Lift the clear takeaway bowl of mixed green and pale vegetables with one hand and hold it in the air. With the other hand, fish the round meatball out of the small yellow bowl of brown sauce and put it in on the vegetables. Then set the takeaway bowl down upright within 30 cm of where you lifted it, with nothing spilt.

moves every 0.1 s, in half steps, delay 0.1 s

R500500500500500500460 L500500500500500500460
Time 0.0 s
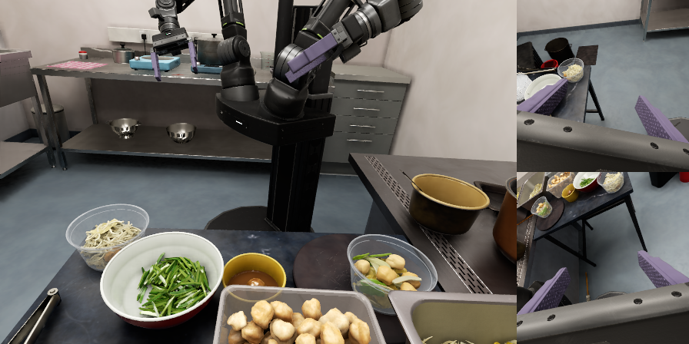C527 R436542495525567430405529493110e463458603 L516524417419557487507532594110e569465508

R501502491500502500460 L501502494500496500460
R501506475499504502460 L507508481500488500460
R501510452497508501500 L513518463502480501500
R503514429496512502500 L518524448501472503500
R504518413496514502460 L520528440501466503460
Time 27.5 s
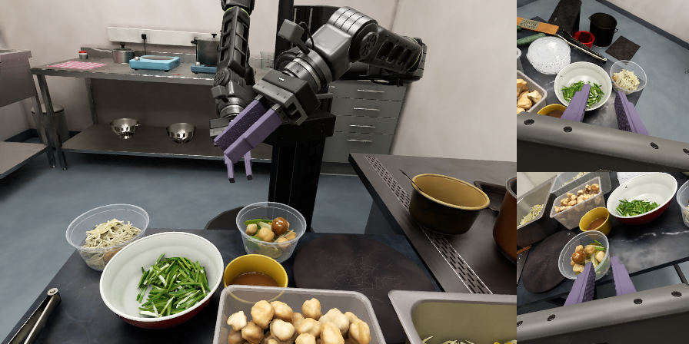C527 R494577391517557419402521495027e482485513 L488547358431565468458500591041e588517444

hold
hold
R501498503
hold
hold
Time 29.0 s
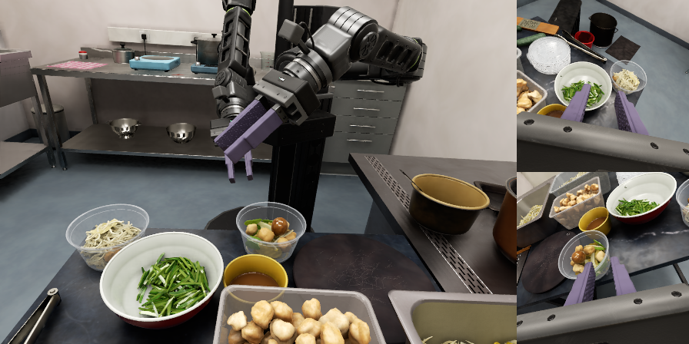C527 R494577391516557419402521495027e483485513 L488547358431565468458500591041e588517444

hold
hold
hold
hold
hold
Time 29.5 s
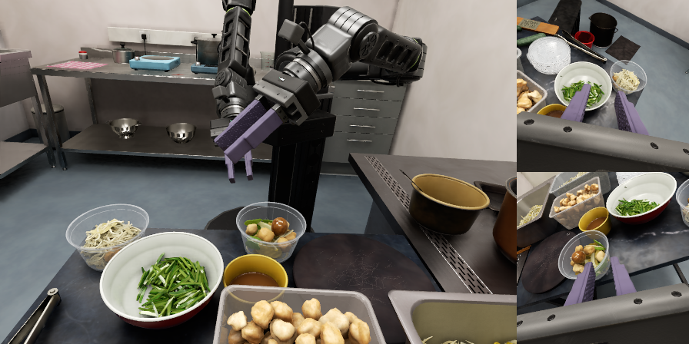C527 R494577391516557419402521495027e483485513 L488547358431565468458500591041e588517444

done
